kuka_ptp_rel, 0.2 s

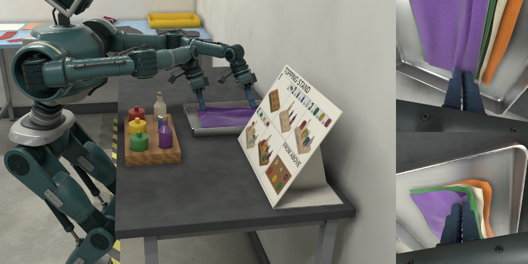R joints 95 -13 -100 67 -97 81 62, 483 141 850, 28 -3 -96, -31 94 -12, 4. L joints 82 35 -82 66 81 -64 -132, 666 210 849, 41 -21 -89, -22 92 -31, 5. Torso joints 288. Base. Camera 748 -1388 1448, -17 90 -41, 98 19 1

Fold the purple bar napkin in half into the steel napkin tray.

R: PTP_REL {A1 -0.17, A2 0.40, A3 0.60, A4 0.49, A5 0.08, A6 -0.78, A7 0.36}
R: GRIP(32.1)
L: PTP_REL {A1 -0.06, A2 0.68, A3 0.12, A4 0.58, A5 0.06, A6 -0.09, A7 -0.13}
L: GRIP(31.6)
